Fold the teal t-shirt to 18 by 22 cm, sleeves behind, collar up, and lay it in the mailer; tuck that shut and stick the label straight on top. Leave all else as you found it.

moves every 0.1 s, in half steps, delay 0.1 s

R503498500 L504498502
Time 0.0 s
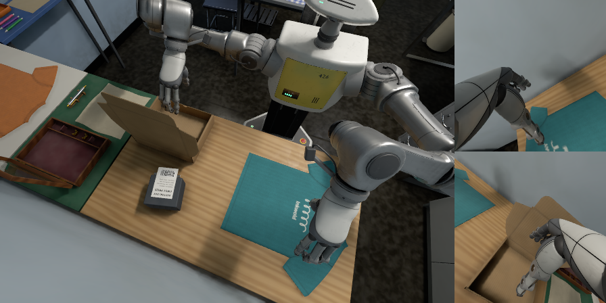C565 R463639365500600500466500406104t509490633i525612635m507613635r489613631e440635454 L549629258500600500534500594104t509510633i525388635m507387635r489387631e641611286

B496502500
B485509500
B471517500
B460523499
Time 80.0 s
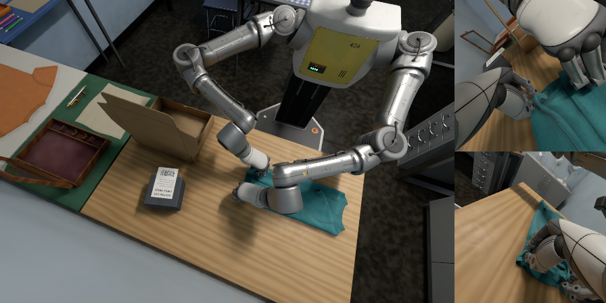C565 R533696321503600499592497462000t518548630i524563635m506563635r489560632e468639406 L520696292497600500592503462000t519450630i533441634m507436635r489440632e622640317

Rt504533480i497475488r500499500 Lt504469481i489520491
Rt504533480m499486494r500498500 Lt504469481m500515494r500503500
R503506500t504534480i497474488 Lt503470481i492525488
Rt504534479 Lt503471482i499530486
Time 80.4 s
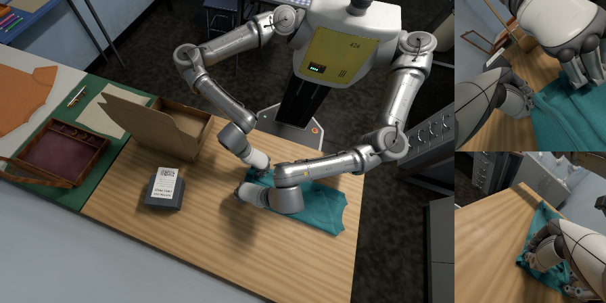C565 R533696321503600499592497462000t518548631i524563635m506563635r489558632e468639406 L521696292497600500592503461000t519447629i521435636m506441634r489443632e623640317

Rt504534479m500486493 Lt503471482
Rt504535479i497473487m500485493r500499500 L504508502t503472483
Rt504535479 Lt503472482m500512494
R501504502t504535479 Lt503472482r500501500
Rt504535479r500499499 Lt503472482i495530486m499512494
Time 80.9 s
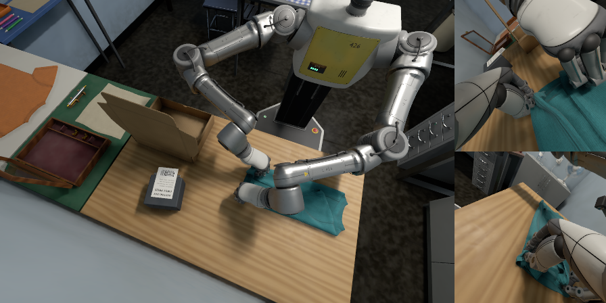C565 R533696321503600499592497462000t518548631i524562636m505562635r489557632e468639406 L521696292497600500592503462000t520445629i525436636m507441634r489444632e623640317

Rt505535479 Lt503472482
Rt505535479 Lt503472482
Rt505535479r500499500 Lt503472482
R503504500501500502500t505535478 L504506502t503472482m500512494
R503502500t505535478 L505502503t503471482
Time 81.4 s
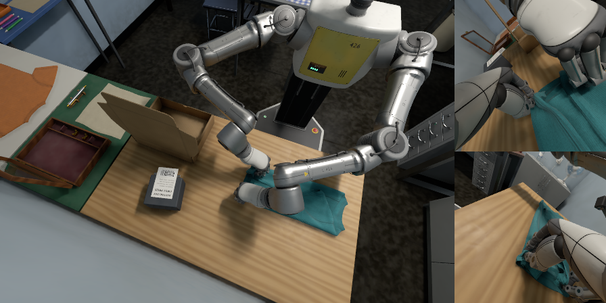C565 R533696321503600499592497462000t518549631i524563636m505562636r489556631e468639406 L521696292497600500592503462000t520445629i526436636m506441634r489445632e623640317

R504496499501500502500t505535478i496472486 L507498502t503471482
R506490501t505535478 L508490501t503471482
R508482501501500504500t505535478m501484492 L510482500501500502500t503471481r500501500
R510476500502500506500t504534479i494472487r500499500 L512476498t503471481i494531485
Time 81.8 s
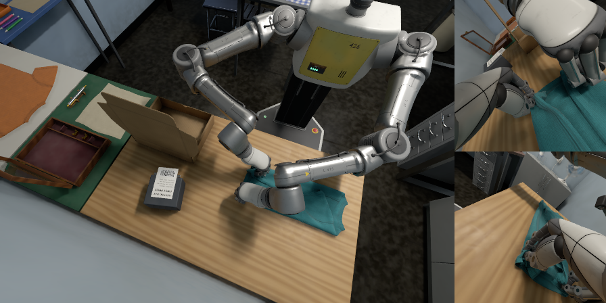C565 R534695321502600500592498462000t519551631i527562636m505559635r489555631e468638405 L521695292497600500592502461000t520445629i526435637m506441635r489445632e624639317

R513472497t504534479 L514472499501500502500t503471481
R515472496501500504500t504534479 L514470499503500503500t503471481
R515472496t504534479i494471486r500499500 L516470497t503471481
R516472495503500503500t504534478m498486493 L517472496501500502500t503471481
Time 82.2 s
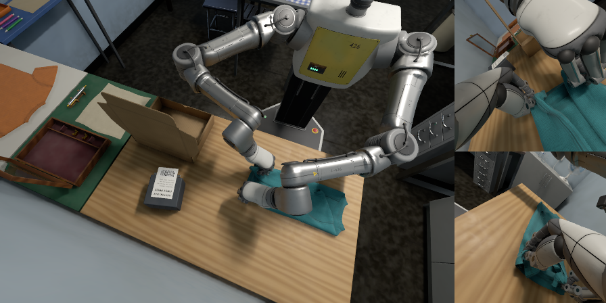C565 R536689320498600501592502462000t519551631i526562636m508560635r489554631e469635403 L524689291496600502592505462000t520445629i526436637m506441635r489446632e627638315

R517474496t504534478 L519472495501500502500t503471481
R519474495500500503500t504534478 L521474494501500502500t503471481
R521474494500500503500t504534478 L522474495503500503500t503471481
R522474492t504534478 L522474495t503471481m500513493
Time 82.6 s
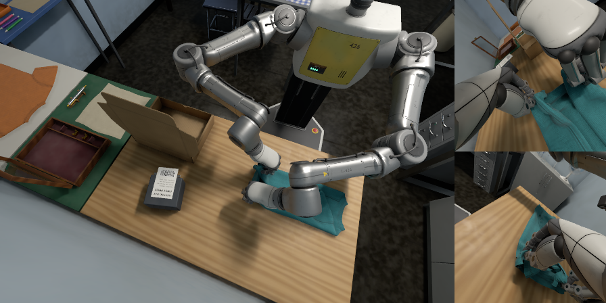C565 R539684319496600502592504462000t519551631i526562636m507560635r489554631e470632399 L527684290494600503592506462000t520445629i526436637m506441635r489446632e631636313

R525474493501500502500t504535478 L523476494501500502500t503471481
R525476493t504535478 L523476494501500502500t503471481
R525478493500500503500t504535478 L525476493t503471481
R525480493t504535478 L525478493500500503500t503471481
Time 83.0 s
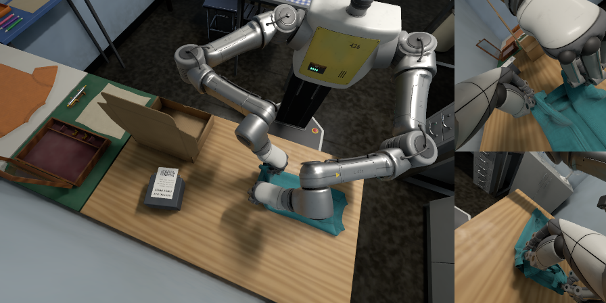C565 R544679317495600502592505462000t519551631i526562636m507559635r489554631e472630395 L532679288493600504592508462000t520445629i526436637m507441635r489446632e636634311

R523482494501500502500t504535478 L522482492t503471481
R521486494t504535478 L519486495501500502500t503471481e513492497
R515490496t504535478m498486493 L515488496t503471481
R512492498t504535478 L512492498501500502500t503471481
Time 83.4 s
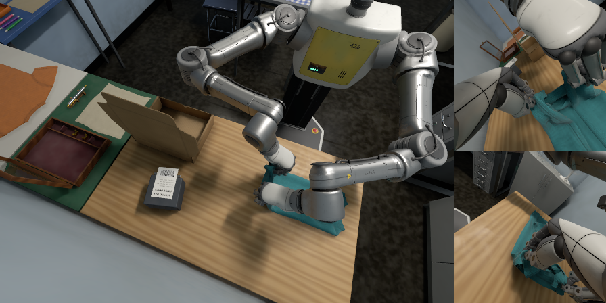C565 R548675315494600503592507462000t519551631i526562636m507559635r489554631e475628390 L536675286492600504592509462000t520445629i526436637m507441635r489446632e641632309

Rt504535478 L508496501t503471481
R506498501t504534478r500499500 L506496501t503471481
Rt504534478 Lt503471481
Rt504534478 Lt503471481
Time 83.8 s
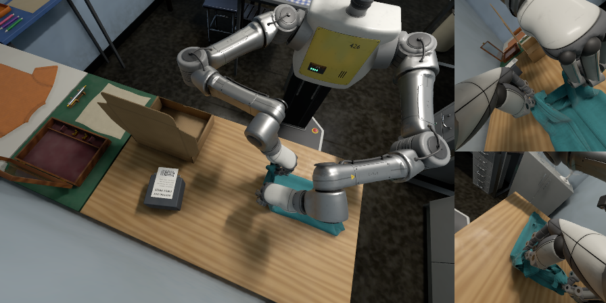C565 R549675315494600503592507462000t519551631i526562636m505558635r489553631e475628390 L537675286491600504592510462000t520445629i526436637m507441635r489446632e642632309

Rt504535478 Lt503471481
Rt504535478 Lt503471481
R504496502500500503500t504534478 L504496502t503471481
R506492501t504534477 L506494501t503471481
R507490499t504535477 L509490498t503471481
R509490498t504535477 L510488500t503471481
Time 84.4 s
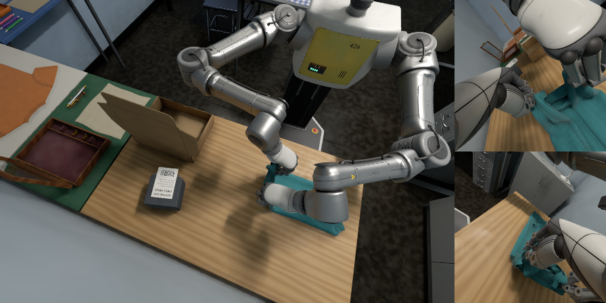C565 R549674315493600503592508462000t519551631i526562636m505558635r489553631e476628389 L537674286491600504592510462000t520445629i526436637m507441635r489446632e642632309

R512486498t504534477 L510486500500500503500t503471481
R512484498501500502500t504534477 L512484498t503471481
R514482499t504534477 L515484496501500502500t503471481
R517480496t504534478 L517482496501500502500t503471481
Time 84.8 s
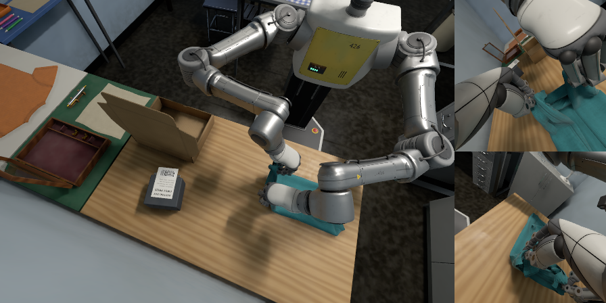C565 R551672314492600503592508462000t519552631i526562636m505558635r489553631e477626388 L539672285490599504592511462000t520445629i526436637m507441635r489446632e644631308

R519478495t504534478 L521478494501500502500t503471481
R521476494500502503500t504534478 L523476494501500502500t503471481
R523476494t504534477e517482476 L523476494500500503500t503471481
R526476494501500502500t504534477 L525476493500500503500t503471481
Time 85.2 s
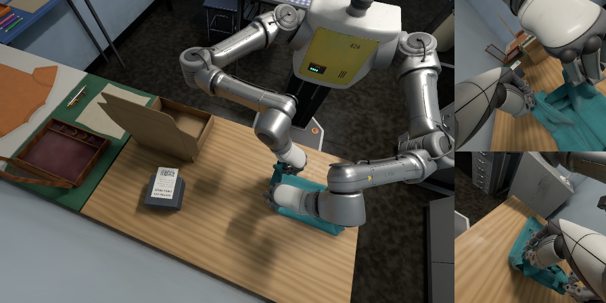C565 R555667312491600503592509461000t519552631i526562636m505558635r489553631e480623384 L543667283489599505592512462000t520445629i526436637m507441635r489446632e649630307

R526476494501500502500t504534478 L525476493503500503500t503471481
R525478493500500503500t504534478 L525478493t503471481
R525480493500500503500t504534478 L527480492500500503500t503471481
R526480494t504534477 L528480493500500503500t503471481
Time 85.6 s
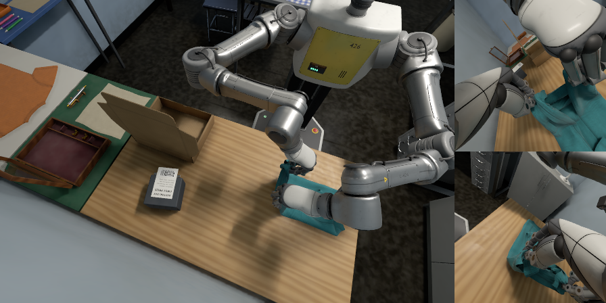C565 R560663311490599504592511461000t519552631i526562636m505558635r489553631e482620380 L547663281487599506591514462000t520445629i526436637m507441635r489446632e652629306

R528482493501500502500t504534477 L529480492t503471481
R529482492500500503500t504534478 L527480492503500503500t503471481
R529484492501500504500t504534478 L528482490t503471481
R529482492t504534478 L531484491501500502500t503471481e520494499
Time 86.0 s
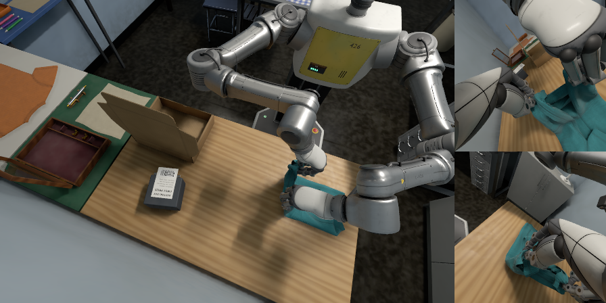C565 R566659309488599505591513461000t519552631i526562636m505558635r489553631e488617374 L554659279485599506591517462000t520445629i526436637m507441635r489446632e659628305

R531484491501500502500t504534478 L532484492500500503500t503471481e522492498
R532486492500500503500t504534478 L531484491500500503500t503471481
R531488491500500503500t504534478 L531488491503500503500t503471481
R531492491t504534478 L529492492t503471481
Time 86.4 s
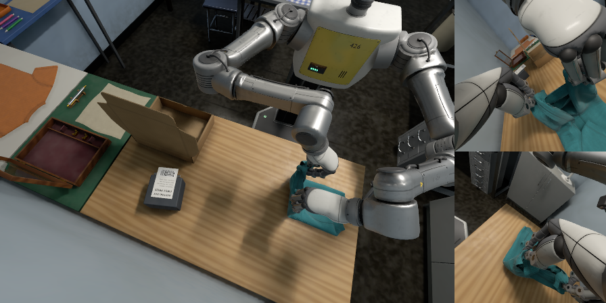C565 R572656307486599506591515462000t519552631i526562636m505558635r489553631e492615370 L559656277483598506591518462000t520445629i526436637m507441635r489446632e663626305

R529498492501500502500t504534478 L529498492501500502500t503471481
R528502493501500504500t504534478 L528502490501500504500t503471481
R527506492501500504500t504534478 L528506490t503471481
R529512492501500504500t504534478 L528512493503500503500t503471481
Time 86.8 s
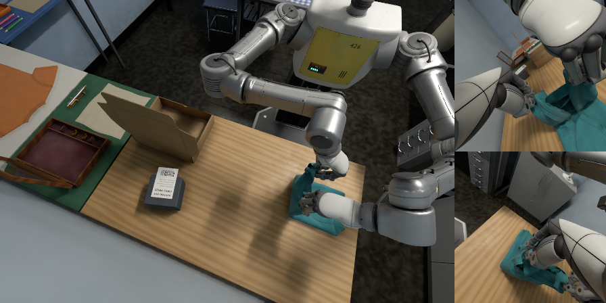C565 R578656304484599507591517462000t519552631i526562636m505558635r489553631e497614366 L565656274481598508590521463000t520445629i526436637m507441635r489446632e668628305

R528516493t504534478 L528516493503500503500t503471481
R527518492500500503500t504534478e526502482 L528518493501500504500t503471481
R527520492501500504500t504534478 L528520493501500504500t503471481
R527520492501500504500t504534478 L527520492t503471481
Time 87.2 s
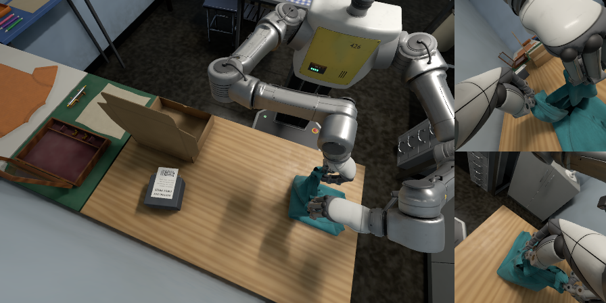C565 R584660302481598508590521462000t519552631i526562636m505558635r489553631e504615361 L572660272478597509590524463000t520445629i526436637m507441635r489446632e675633306

R525522493501500504500t504534478 L527522492503500503500t503471481
R523522494t504534478 L525522493t503471481e513512503
R523522494500500503500t504534478 L523522494501500504500t503471481
R523520494500500503500t504534478 L523520494t503471481
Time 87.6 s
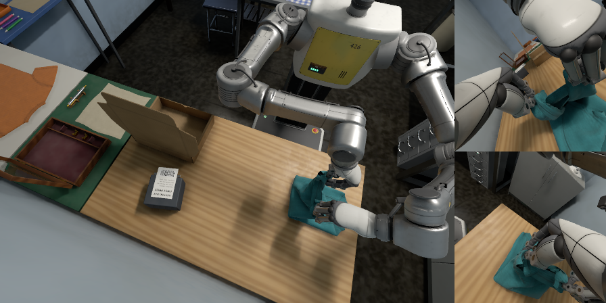C565 R589664300479597509590523462000t519552631i526562636m505558635r489553631e509616358 L577664270476596510589526463000t520445629i526436637m507441635r489446632e678635306

R523520494500500503500t504534478 L523520494501500502500t503471481
R523520494501500502500t504534478 L523520494503500503500t503471481
R522520495501500502500t504534478 L521520494t503471481
R521520494500500503500t504534478 L521520494t503471481
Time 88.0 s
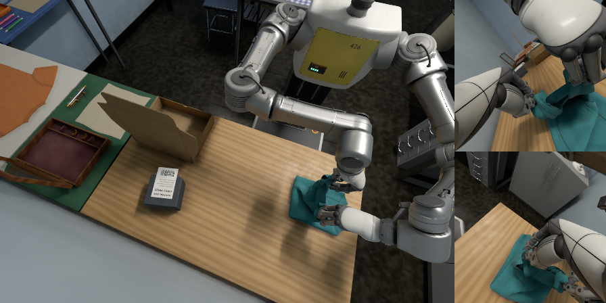C565 R594669298477597510589525463000t519552631i526562636m505558635r489553631e514618355 L582669268473596511588529464000t520445629i526436637m507441635r489446632e682638307

R521520494500500503500t504534478 L522520495501500502500t503471481
R522520495500500503500t504534478 L522520495500500503500t503471481
R521522494500500503500t504534478 L521522494500500503500t503471481
R521522494t504534478 L521522494t503471481
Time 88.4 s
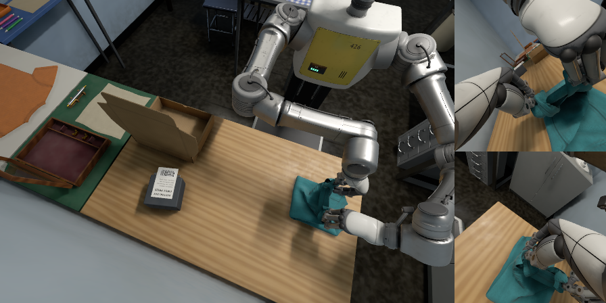C565 R600675296474596510589528463000t519552631i526562636m505558635r489553631e521621352 L587675266471595512588531464000t520445629i526436637m507441635r489446632e685642308

R521522494501500502500t504534478 L521522494501500502500t503471481
R520524497501500502500t504534478 L519522495503500503500t503471481
R519524495500500503500t504534478 L520522497t503471481
R519524495500500503500t504534478 L520522497500500503500t503471481
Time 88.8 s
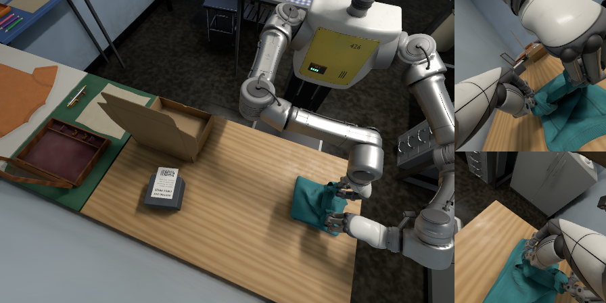C565 R604680294473595512588530463000t519552631i526562636m505558635r489553631e527624349 L592680264469594513587533464000t520445629i526436637m507441635r489446632e687646310

R517522496t504534478 L519522495t503471481
R516520497t504534478 L516520495501500502500t503471481e496508501
R513518497500500503500t504534478 L513518497t503471481e496506501
R513516497t504534478 L512516498t503471481e496506501
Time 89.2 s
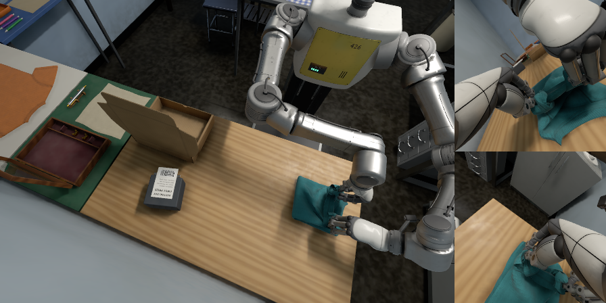C565 R608685293471595512588531463000t519552631i526562636m505558635r489553631e531626348 L596685262468594513587535464000t520445629i526436637m507441635r489446632e688648310

R510514497t504534478 L512514498500500503500t503471481e496508501
R509512498500500500500t504534478 L509512498t503471481
R506510501t504534478 L507510499t503471481
R506508501t504534478 L506506501t503471481
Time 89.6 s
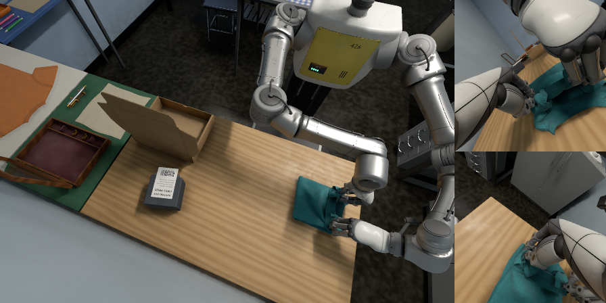C565 R610688292470595512587532463000t519552631i526562636m505558635r489553631e534628347 L598688262467593514586536464000t520445629i526436637m507441635r489446632e689649311

R503506500t504534478 L504504502t503471481
R501502502t504534478 L501502502t503471481
R500500503501500502500t504534478 Lt503471481
Rt504534478 L500498503t503471481
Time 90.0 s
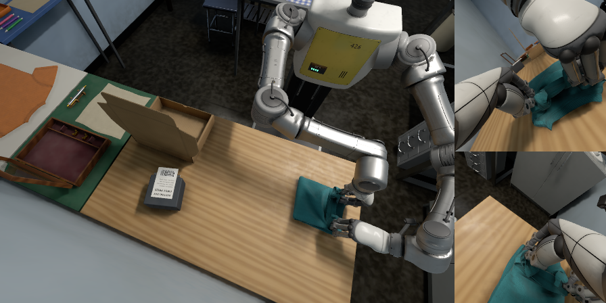C565 R611690291470595512587532463000t519552631i526562636m505558635r489553631e535629347 L599690261467593513586536464000t520445629i526436637m507441635r489446632e689650311

Rt504534478 Lt503471481
Rt504534478 L500498503t503471481
Rt504534478 Lt503471481
Rt504534478 Lt503471481
Rt504534478 L497498503t503471481
R497498503t504534478 L495498504t503471481
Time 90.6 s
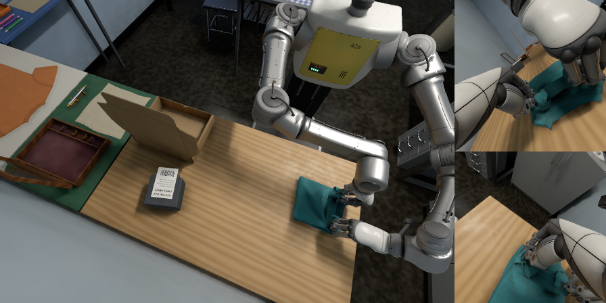C565 R611690291469594513587533464000t519552631i526562636m505558635r489553631e536628347 L599690261467593513586536464000t520445629i526436637m507441635r489446632e689650311

Rt504534478 Lt503471481
R498498504t504534478 Lt503471481
Rt504534478 Lt503471481
Rt504534478 Lt503471481
Rt504534478 Lt503471481
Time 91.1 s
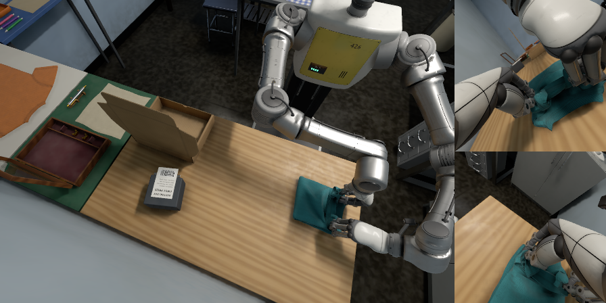C565 R611690291469594513587533464000t519552631i526562636m505558635r489553631e535628347 L599690261467593513586536464000t520445629i526436637m507441635r489446632e689650311

R498496504t504534478 L498496504501500502500t503471481
R498492504t504534478 L495492504t503471481
R498488504500500503500t504534478 L493490503501500502500t503471481
R498486504t504534478 L489488506501500504500t503471481
R498490504500500503500t504534478 L489490506501500504500t503471481
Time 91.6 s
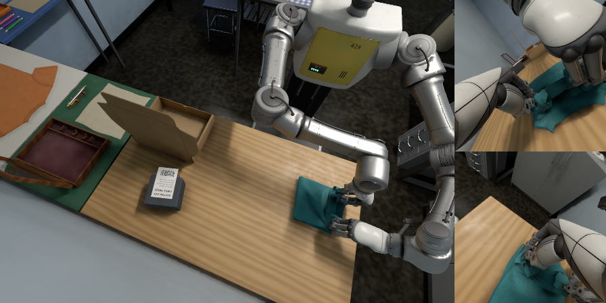C565 R611689292469594513587534464000t519552631i526562636m505558635r489553631e535628347 L598689262466593514586537465000t520445629i526436637m507441635r489446632e688650311

R498494504501500504500t504534478 L489494506501500504500t503471481
R500500503t504534478 L488500504502500506500t503471481
R500504503503500503500t504534478 L491506505502500506500t503471481
R500510503502500506500t504534478 L494510505504500505500t503471481
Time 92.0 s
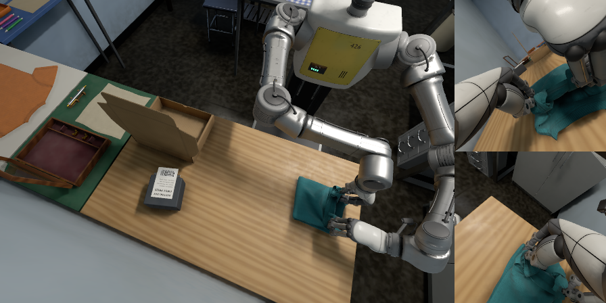C565 R611688292466593513586536464000t519552631i526562636m505558635r489553631e536626347 L596688262462591516584541465000t520445629i526436637m507441635r489446632e687651311

R501514502502500506500t504534478e522500495 L495514504501500504500t503471481
R501514502t504534478 L497514503500500503500t503471481
R500510503500500503500t504534478 L497510503501500502500t503471481
Rt504534478 L497504503501500502500t503471481
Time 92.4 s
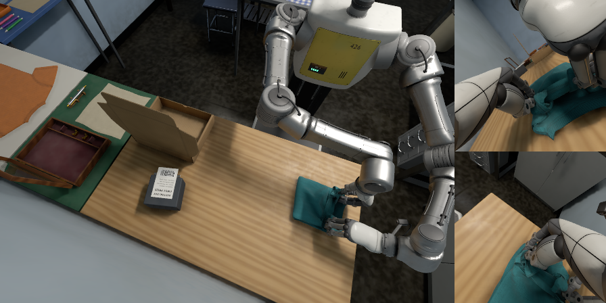C565 R611691292463592515585540465000t519552631i526562636m505558635r489553631e539626346 L595691262460590517583544465000t520445629i526436637m507441635r489446632e686654312

R500500503500500500500t504534478 Lt503471481
Rt504534478 Lt503471481
Rt504534478 Lt503471481
Rt504534478 Lt503471481
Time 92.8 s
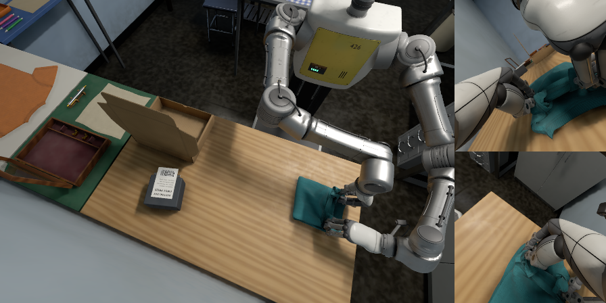C565 R611692292463592515584540465000t519552631i526562636m505558635r489553631e540627346 L594692262459589517583545466000t520445629i526436637m507441635r489446632e686654312

Rt504534478 L498498504499500498500t503471481
R497498503499500498500t504534478 Lt503471481
R497498503499500496500t503529483i494474488m501489495r500501500 L500498503497500497500t502476486i495527488m499511495r500499500
R498498504498500494500t500512495i496484494m501494498r500504500 L500498503498500494500t500493497i497517494m499506498r500496500
R500498503497500493500t498492502i498497498m501503500r500509500 L500498503497500493500t497513504i499504498m499497500r500491500
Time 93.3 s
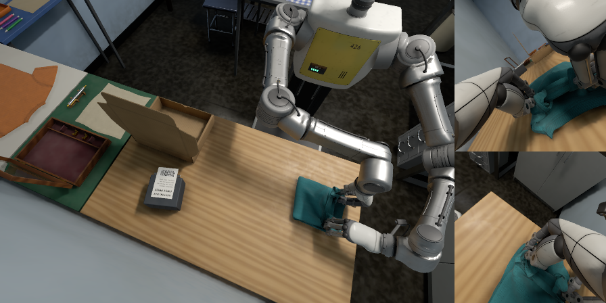C565 R611692292464592515585539464000t519552631i526562636m505558635r489553631e539627346 L594692262460590517583543465000t520445629i526436637m507441635r489446632e686654312

R501498502495500491500t498489503i498498499m501501500r500505500 L500496503495500491500t497514505i499504499m500499501r500495500
R501498502497500490500t497486503i499499498m501504500r500506500 L501496502495500491500t496520505i498502498m501495500r500494500
R500498500497500490500t498490502i500499499r500502500 L503496500495500491500t497514503i499501499m501498500r500499500
R500496500495500491500i500504500m500505500r500505500 L506498501496500488500t498513502i500496500m500496500r500496500
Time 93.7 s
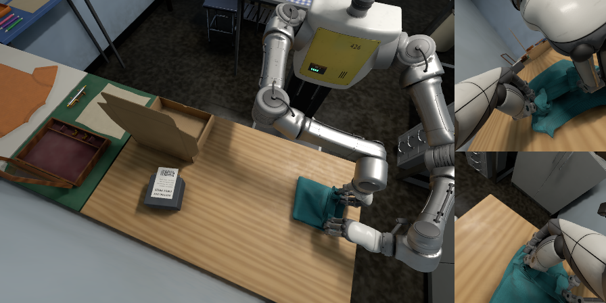C565 R611692292470595512587533464003t517541634i525561635m507560635r489560631e535629347 L595692262466593514586537464003t517459634i525439635m507439635r489438631e686652311

R503496500495500491500t500499500i500502501m500501500r500502500 L506496501496500488500t499506501i500498501m500499501r500498500
R506496501497500490500t500498499i500505500m500503500r500504500 L506496501495500491500t500501499i500495500m500496500r500495500
R506496501496500488500t500501499i500501500m500500501r500501500 L507496499494500489500t501495499i500499500m500499500r500499500e496482495
R509496498494500487500t500497500i500504500m500504500r500503500 L513494497494500487500t500498499i500497500m500497500r500497500
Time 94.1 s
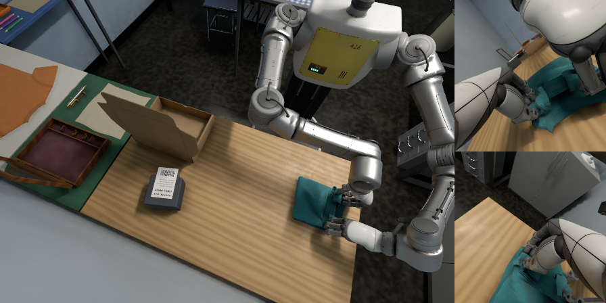C565 R613692291478597509590524463013t516536634i525565635m507565635r489565631e531632348 L597692262474596511589528463017t515468635i525434635m507434635r489433631e687648310

R513494497494500487500t500499500i500501500m500502500r500501500 L517490496494500487500t500499500i500499500m500499500r500499500
R513490497494500487500t499496500i500504500m500505500r500505500 L517488496494500487500t499504500i500496500m500495500r500495500
R509488498496500488500t500499500i500501500m500501500r500501500 L515488496494500487500t500501500i500499500m500499500r500499500
R504482499496500488500t499496500i500504500m500503500r500504500 L509482498495500491500t500503500i500497500m500497500r500497500
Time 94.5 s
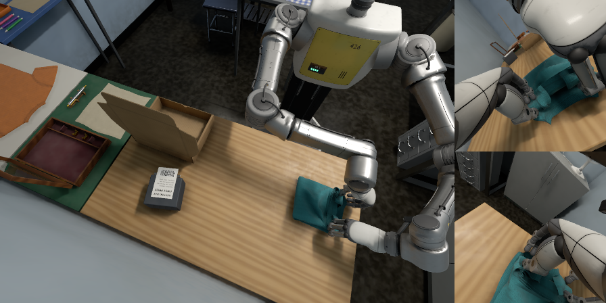C565 R615691290486599506591515462017t516534634i525567635m507568635r489568631e530634349 L600691260483598507591519462019t516467634i525432635m507432635r489431631e688645310

R501476502497500493500t500499500i500501500m500501500r500501500 L506476501497500493500t500500499i500499500m499500500r500500499
R500472503497500493500t499496500i500504500m500504500r500504500 L504472502497500493500t499503500i500496500m500496500r500496500
R500470503497500493500t500499500i500501500m500501500r500501500 L504468502497500493500t500501500i500499500m500499500r500499500
R498472504498500494500t499496500i500504500m500504500r500504500 L501468502498500494500t499504500i500497500m500496500r500496500
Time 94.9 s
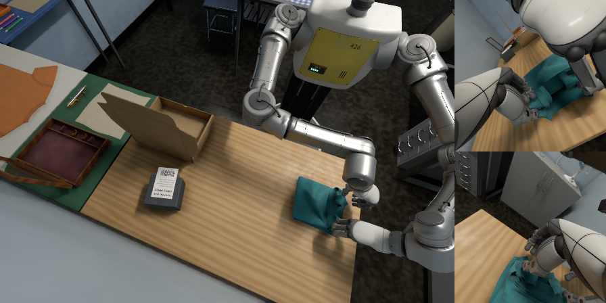C565 R617686289493600503592508462023t515531634i525570635m507571635r489571631e527634350 L602687259489599504592512462024t515469634i525429635m506429635r489429631e688641309

R495472504499500496500 L498472501498500494500i500497500r500497500
R493474503499500496500i500503500 L495476504
R491476505497500497500i500501500 L492476506497500497500i500499500
R488478507497500497500t500499500i500501500m500501500r500501500e485488504 L489476509499500496500t500501500i500499500m500499500r500499500
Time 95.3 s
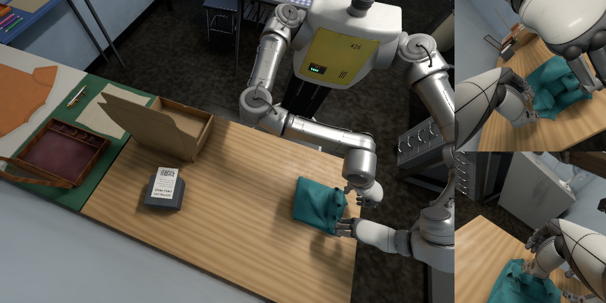C565 R616681289497600502592504462031t515528634i525574635m507574635r489575631e525633351 L603681259493600503592508462031t515473634i525426635m506426635r489425631e687637308

R485478510499500496500t500499500 L488476510499500496500
R479478509499500496500 L483478511497500497500
R478478510499500496500t500499500 L480478511497500497500e483484495
R478480510497500497500 L482480512499500496500e481486495
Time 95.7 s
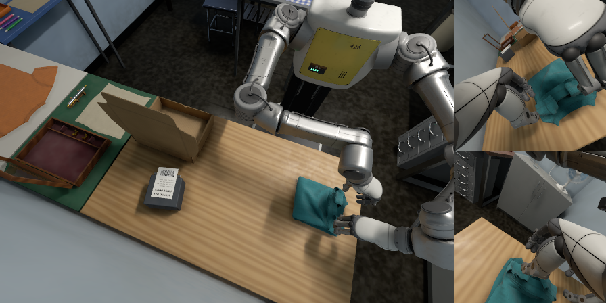C565 R613676290499600500592501462032t515527634i525575635m507575635r489576631e520630352 L600676260496600502592505462033t515474634i525425635m506425636r489424631e686635308

R480484511497500497500 L483484511e481490495
R483490508 L486488508499500498500
R489494506 L491492508
R493496503 L494494505
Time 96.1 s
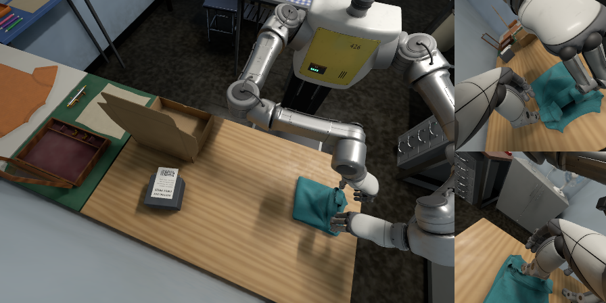C565 R609673292502600499592498462033t515526634i525575635m507575635r489576631e515630354 L597673262498600501592502462033t515474634i525425635m506425636r489424631e684632307

hold
hold
R495498504500500497500 L497500505499500498500
R491502505t500501500i500499500m500498500r500498500 L493502508t500499500i500502500m500502500r500501500
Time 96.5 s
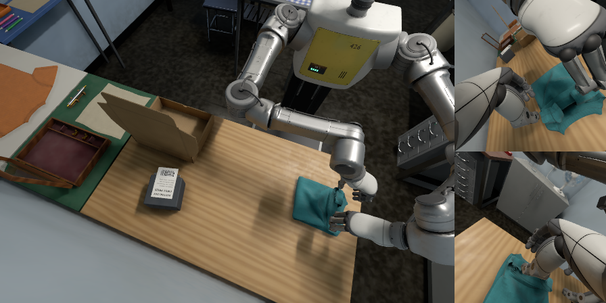C565 R608673292502600499592498462033t515526634i525575635m507575635r489576631e514630355 L596673262498600501592502462033t515474634i525425635m506425636r489424631e683631307

R487506506499500496500t500504500m500499500 L489506512497500497500t500496499r500502500
R483508508496500495500t501513497i499493499m500496499r500496500 L486510514498500494500t501487497i499507498m500504498r500504500
R479512509497500493500t500502500i500498500m500497500r500498500 L481512515497500493500t500499501i500503500m500503500r500502500
R476518509497500493500t500501501i500496500m500496500r500496500 L477514516497500493500t499500500i500502500m500501500r500504500
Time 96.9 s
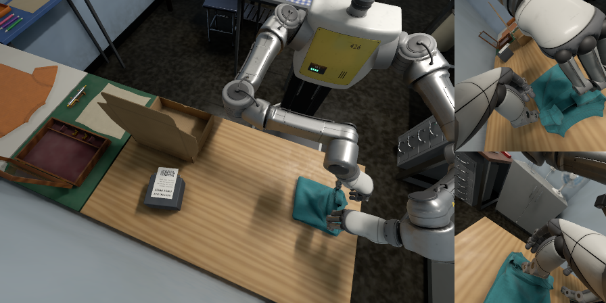C565 R606674293504600498592495462026t515531634i525573635m507573635r489573631e512632356 L594675264501600500592499462025t516469633i524428635m506427635r489426631e683632307

R476520509497500493500t499498501i501500500m499500500r500496500 L478518518497500493500t500487496i500508498m500505499r500504500
R478522508497500493500t501512497i499493499m500497499r500495500 L481522515497500493500t500500501i500501500m500502500r500502500
R481522508497500490500t500501500i500500501m500499500r500499500 L484522513495500491500t500501502i500502501m500504501r500504500
R485526510497500490500t500501501i500498501m500496501r500497500 L486524511495500491500t499504503m500503501r500505500
